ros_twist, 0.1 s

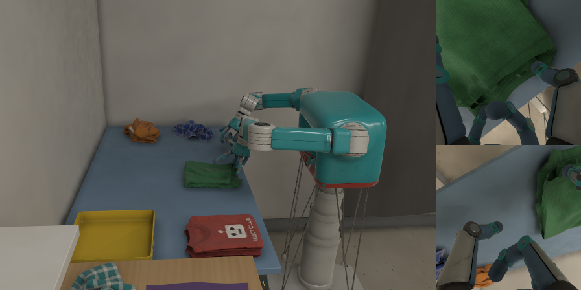R 449 -193 100, 40 4 -91, 82 42 38, 38, tips 0 -20 123, -17 0 79, 0 31 123, -98 0 106. L 423 -28 40, 20 2 -98, 3 -100 -2, 86, tips 0 49 123, 99 0 106, 0 -50 123, 17 0 79. Base. Camera 574 1497 786, -4 -92 -38, -100 3 4

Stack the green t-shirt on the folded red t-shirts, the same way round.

right_twist: {linear: {x: 0.000, y: 0.038, z: -0.012}, angular: {x: -0.03, y: 0.13, z: 0.00}}
right_gripper: {position: 0.037}
right_thumb: {thumb_x: 0.000, thumb_y: 0.000, thumb_z: 0.000}
right_index: {index_x: 0.000, index_y: 0.000, index_z: 0.000}
right_middle: {middle_x: 0.000, middle_y: 0.000, middle_z: 0.000}
right_ring: {ring_x: 0.000, ring_y: 0.000, ring_z: 0.000}
left_twist: {linear: {x: 0.005, y: 0.034, z: 0.047}, angular: {x: 0.10, y: 0.04, z: -0.47}}
left_gripper: {position: 0.086}
left_thumb: {thumb_x: 0.000, thumb_y: 0.000, thumb_z: 0.000}
left_index: {index_x: 0.000, index_y: 0.000, index_z: 0.000}
left_middle: {middle_x: 0.000, middle_y: 0.000, middle_z: 0.000}
left_ring: {ring_x: 0.000, ring_y: 0.000, ring_z: 0.000}
cmd_vel: {linear: {x: 0.000, y: 0.000}, angular: {z: 0.00}}
